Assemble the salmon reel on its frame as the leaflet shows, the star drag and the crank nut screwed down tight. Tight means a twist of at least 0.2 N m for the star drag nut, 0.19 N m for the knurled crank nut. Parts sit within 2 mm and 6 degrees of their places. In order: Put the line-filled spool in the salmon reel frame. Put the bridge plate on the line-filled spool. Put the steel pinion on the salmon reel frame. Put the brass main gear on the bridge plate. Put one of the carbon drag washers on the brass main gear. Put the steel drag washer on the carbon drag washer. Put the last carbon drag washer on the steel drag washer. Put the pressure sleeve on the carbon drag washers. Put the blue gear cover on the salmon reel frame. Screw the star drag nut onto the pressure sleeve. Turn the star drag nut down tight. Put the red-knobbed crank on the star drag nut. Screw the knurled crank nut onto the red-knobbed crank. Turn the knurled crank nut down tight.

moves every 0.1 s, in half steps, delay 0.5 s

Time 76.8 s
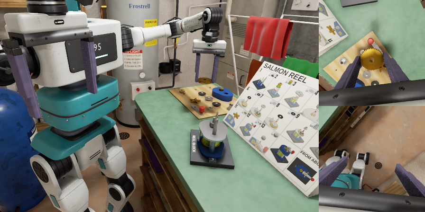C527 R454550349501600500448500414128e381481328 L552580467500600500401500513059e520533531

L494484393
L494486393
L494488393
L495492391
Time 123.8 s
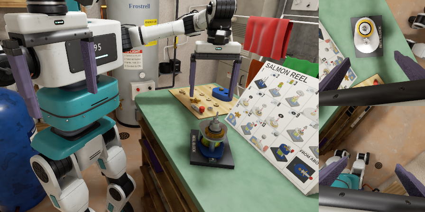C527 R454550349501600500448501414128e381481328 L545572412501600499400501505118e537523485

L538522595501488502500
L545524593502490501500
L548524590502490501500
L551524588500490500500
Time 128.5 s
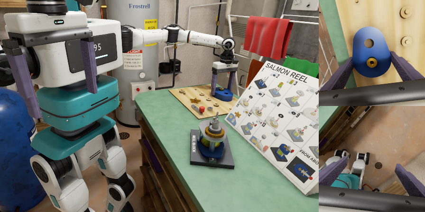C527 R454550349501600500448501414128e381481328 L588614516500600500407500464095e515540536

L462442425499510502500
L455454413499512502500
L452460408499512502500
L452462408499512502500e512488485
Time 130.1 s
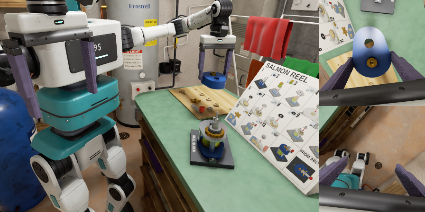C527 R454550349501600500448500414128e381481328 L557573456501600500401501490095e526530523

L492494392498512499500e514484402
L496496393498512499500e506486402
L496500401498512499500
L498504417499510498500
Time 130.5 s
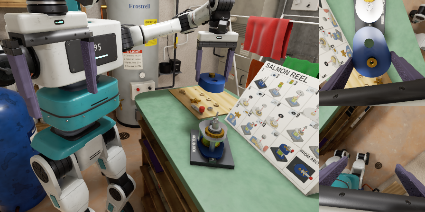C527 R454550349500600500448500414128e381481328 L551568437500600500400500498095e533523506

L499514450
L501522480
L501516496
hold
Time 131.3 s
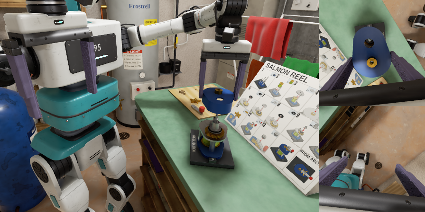C527 R454550349501600500448501414128e381481328 L549569400500600500401500512095e535519472

L500526500
L499532502
L499538502
L502542501
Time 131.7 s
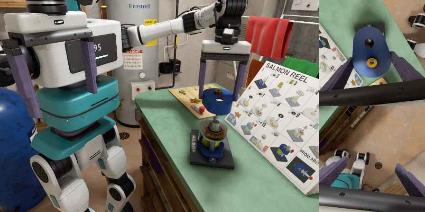C527 R454550349501600500448501414128e381481328 L549570400500600500401500512095e535519473

L500548500
L498548499
L500536500
L500522500
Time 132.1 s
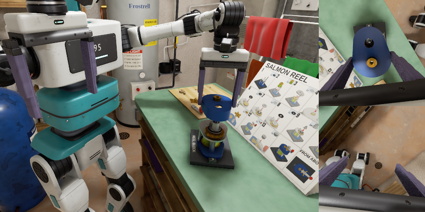C527 R454550349501600500448501414128e381481328 L549575400500600500401500512095e536522473

L500516500
L500516500
L500514500
L500512500
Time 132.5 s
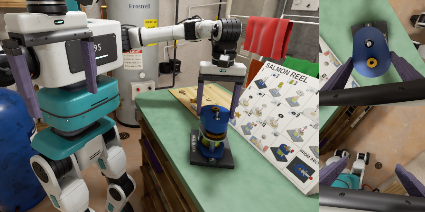C527 R454550349501600500448501414128e381481328 L549587401500600500401500512095e537527474

L500512500
L500512500
hold
hold
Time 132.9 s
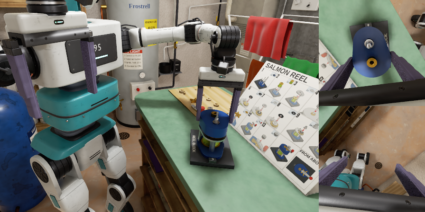C527 R454550349501600500448501414128e381481328 L549591401500600500401500512095e537529475

L500502500500500500512
hold
hold
hold
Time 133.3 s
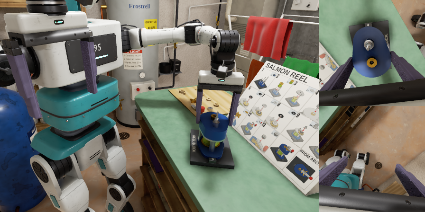C527 R454550349501600500448501414128e381481328 L549593400500600500401500512095e538530475

L500498500
L500488500
L500472500
L500448500
L499428502
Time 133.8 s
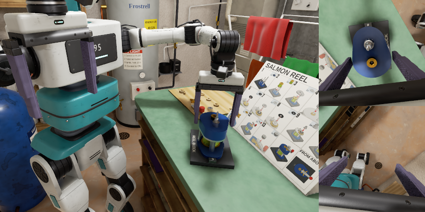C527 R454550349501600500448501414128e381481328 L549593401500600500401500512107e538530475

L500416508500498500500
L501420521500492500500
L501452550502478501500
L500486575502468501500
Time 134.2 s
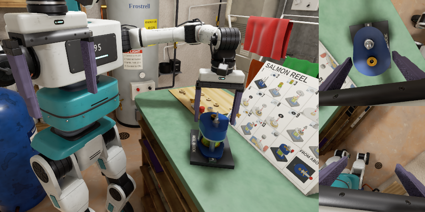C527 R454550349501600500448501414128e381481328 L549590401500600500401500512107e537529475

L501502587500464500500e498502584
L501506587500462500500e492504589
L499508587499462502500e488506582
L500510585501462502500
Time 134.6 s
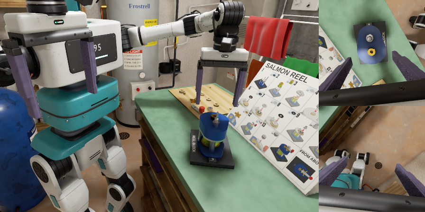C527 R454550349501600500448501414128e381481328 L549573403500600499400500509107e536522476

L499514587502462501500
L499518587502464501500
L501522587502464501500
L502526585501462502500
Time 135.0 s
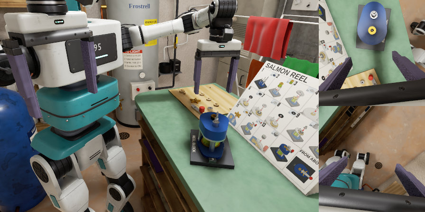C527 R454550349501600500448501414128e381481328 L549572418501600499401501486107e536522493

L502532585499462502500
L499536587500464500500
L499538587502464501500
L502542585502462501500
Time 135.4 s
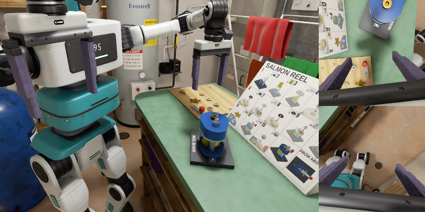C527 R454550349501600500448501414128e381481328 L549575440501600499410500455107e531525511

L502544585502462501500
L499544587502464501500
L499544587500464500500
L500544585500464500500
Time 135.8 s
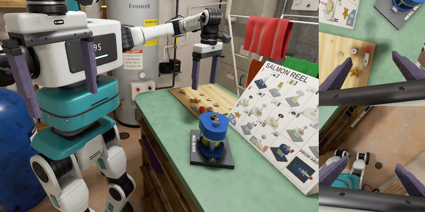C527 R454550349501600500448501414128e381481328 L549582459500600499427500432107e522531528

L501548573500468500500
L501552558502474501500
L501546535502484501500
L501532513
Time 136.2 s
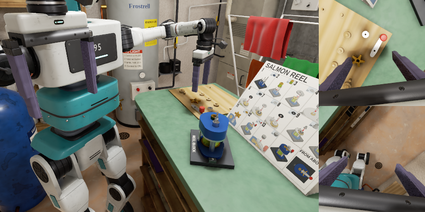C527 R454550349501600500448501414128e381481328 L549590475500600500446500416107e510536541

L499516502
hold
L500500500
hold
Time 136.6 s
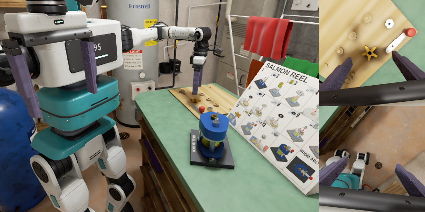C527 R454550349501600500448501414128e381481328 L549601492500600499469499405107e498539549

L500500500501500498465
L500502500
L500506500500500500500
L500508500
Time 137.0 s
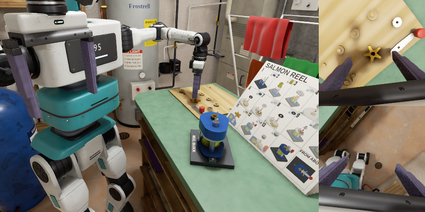C527 R454550349501600500448501414128e381481328 L549607495500600500474500403107e497539550

L500510500
L500514500
L500520500
L498528499
L500534500
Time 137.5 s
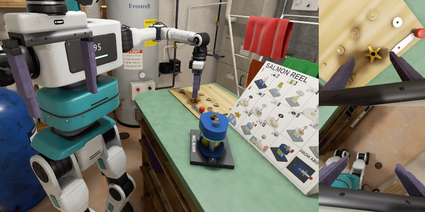C527 R454550349501600500448501414128e381481328 L549607496500600500474500403082e497539550

L500530500
L500522500
L500512500
L500504500
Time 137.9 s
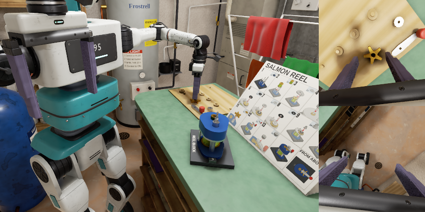C527 R454550349501600500448501414128e381481328 L549610496500600500474500403072e497539550

hold
hold
L500500500500500500466
hold
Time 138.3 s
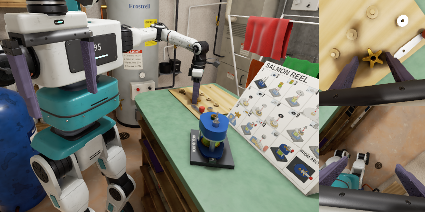C527 R454550349501600500448501414128e381481328 L549617495500600500474500403072e498539549

hold
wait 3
L500492500
L500482500
L501462498
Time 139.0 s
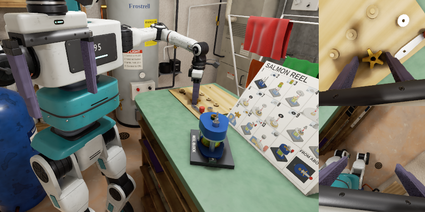C527 R454550349501600500448501414128e381481328 L549617496500600500474500403062e498539549

L499440496
L498426483500496500500
L500422463500490500500
L499428442500484500500
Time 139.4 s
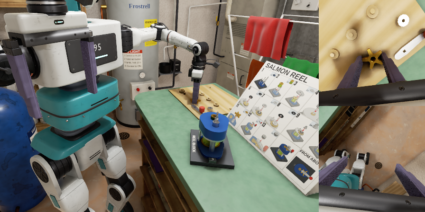C527 R454550349501600500448501414128e381481328 L549617496500600500474500403051e498539549

L499442421499478502500
Re498500499 L498452408499474502500e570480449
L497456404500474500500
L500456402500474500500
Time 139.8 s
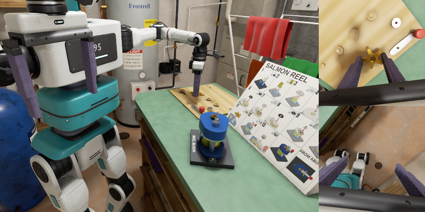C527 R454550349501600500448501414128e381481328 L549607495501600500474500403051e498539549

L498458402500472500500
L498458402498472499500
L498458402498474499500e548464422
L498460402498474499500
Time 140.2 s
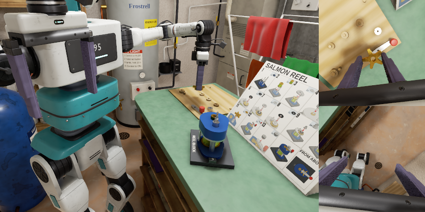C527 R454550349501600500448500414128e381481328 L549593480500600500488500401051e510536541

L498464400500472500500
L499470398500472500500
L499474396498472499500
L497480396498470499500
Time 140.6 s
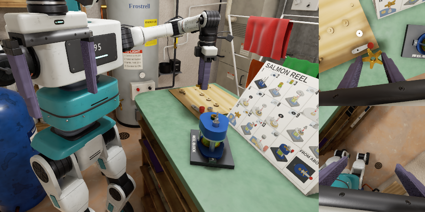C527 R454550349501600500448500414128e381481328 L548582456501600501511500401051e524530525

L497486396498470499500
L498492394499472498500
L498494394499472498500
L498498400498472499500e491484404
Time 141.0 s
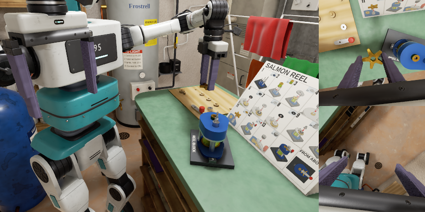C527 R454550349501600500448500414128e381481328 L548574434500600501532501405051e533522505

L499500411498476499500
L499506434499482498500
L501518467
L503518490498498499500
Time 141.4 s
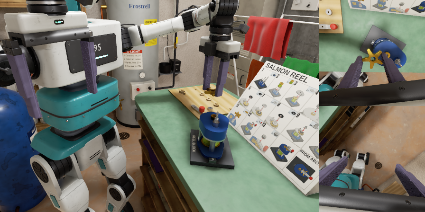C527 R454550349501600500448500414128e381481328 L547570411500600501552501415051e535518483

hold
L500502500
hold
hold
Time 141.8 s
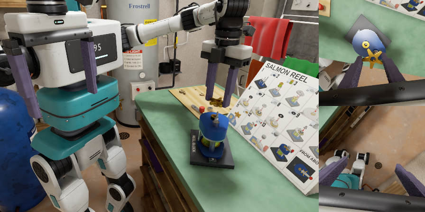C527 R454550349501600500448500414128e381481328 L547570392500600501567501426051e533516464

L500508500
L500518500
L500524500
L500526500
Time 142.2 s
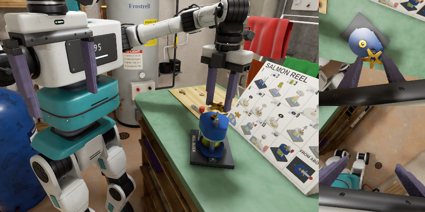C527 R454550349501600500448500414128e381481328 L547573390500600500568500426051e533517463

L500524500
L500520500
L499518502
L501516502
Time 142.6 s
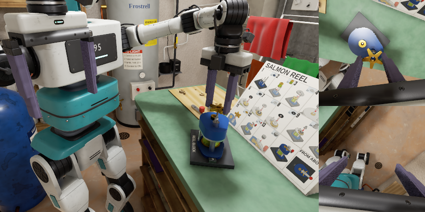C527 R454550349501600500448501414128e381481328 L547575390500600500568500426051e533518463

L502512501
L500510500
L500506500
hold
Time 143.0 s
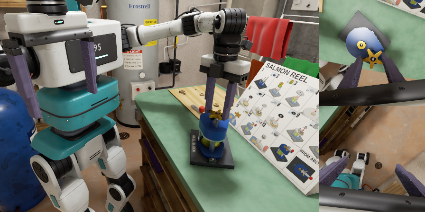C527 R454550349501600500448501414128e381481328 L547580390500600500568500426051e534520464

hold
hold
L501502502500544500500
L501502502500588500500
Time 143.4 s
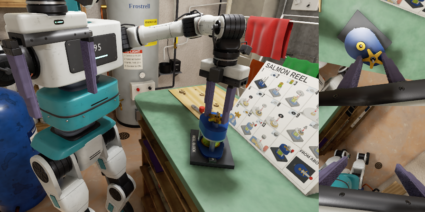C527 R454550349501600500448501414128e381481328 L547583390500600500568500426051e535522464

L504502501500604500500
L504502501500604500500
L504502501500604500500
L504502499500606500500
L504502499498606499500
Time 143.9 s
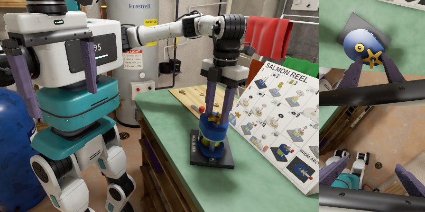C527 R454550349501600500448501414128e381481328 L547583390500600500549500413051e535522464

L502502499498604499500
L503502497500604500500
L503502497500606500500
L501502496500606500500
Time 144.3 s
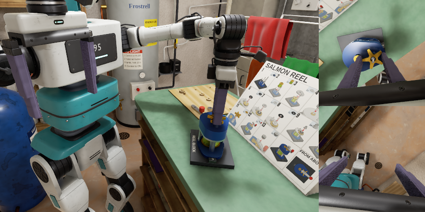C527 R454550349501600500448501414128e381481328 L547583390500600500472500404051e535524464

L501502496500604500500
L501502496500604500500
L499502496500606500500
L499502498500606500500
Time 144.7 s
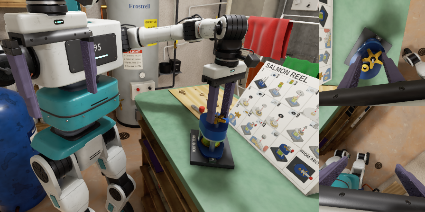C527 R454550349501600500448501414128e381481328 L548583390500600500412500453051e535525464

L499502498500604500500e499496496
L497502497500604500500
L497502497500606500500
L496502499500606500500
